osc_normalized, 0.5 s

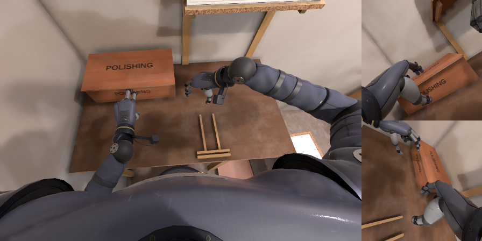R 437 -110 177, 1 0 -100, 59 81 0, 70, tips 15 5 124, 24 89 125, 6 89 125, -10 40 66, -21 39 60. L 441 147 161, 71 -2 -71, -71 1 -71, 70, tips 15 -4 124, 24 -89 126, 6 -89 125, -10 -40 66, -22 -39 59. Base. Head -6 66. Camera 109 -6 692, 41 -4 -91, -10 -100 0

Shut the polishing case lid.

done
